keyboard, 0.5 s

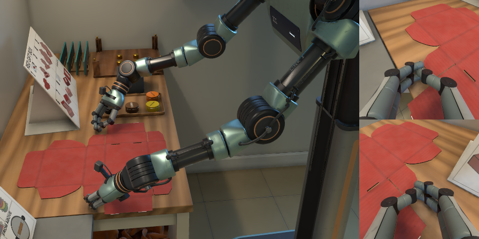R -291 813 1356, -46 66 -59, -79 0 62, 0, tips 0 0 141, 12 -1 144, -12 -2 143. L -244 813 963, -66 67 35, 47 0 88, 0, tips 0 0 142, 12 1 144, -12 2 144. Base. Camera 834, 0 50 87, 100 0 0

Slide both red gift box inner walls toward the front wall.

R> d9 r3 s7 L> d8 r2 w9
